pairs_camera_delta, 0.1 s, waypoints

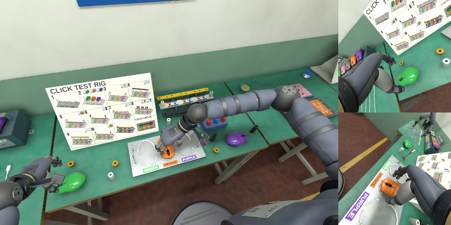R 4 158 727, -5 59 81, -93 27 -25, 66, tips 15 6 125, 24 87 126, 7 87 125, -10 40 66, -21 39 59. L -390 222 568, -4 61 79, 33 76 -56, 76, tips 15 -1 124, 23 -91 125, 6 -93 125, -10 -40 66, -21 -39 60. Base. Camera 742, 5 -61 -79

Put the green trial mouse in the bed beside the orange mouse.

R: position x=+63 y=+27 z=-26 rotation rx=+0.7 ry=-9.6 rz=-12.9 grip=+7 thumb thumb_x=+0 thumb_y=-2 thumb_z=+0 index index_x=+0 index_y=+3 index_z=+0 middle middle_x=-1 middle_y=+4 middle_z=+0 ring ring_x=+0 ring_y=+0 ring_z=+0 little little_x=+0 little_y=+0 little_z=+0 | L: position x=-23 y=+33 z=+52 rotation rx=+0.2 ry=-0.1 rz=+0.5 grip=-3 thumb thumb_x=+0 thumb_y=-3 thumb_z=+0 index index_x=+0 index_y=+2 index_z=+0 middle middle_x=+0 middle_y=+2 middle_z=+0 ring ring_x=+0 ring_y=+0 ring_z=+0 little little_x=+0 little_y=+0 little_z=-1 | base forward=+0 left=+0 turn_left=+0.0
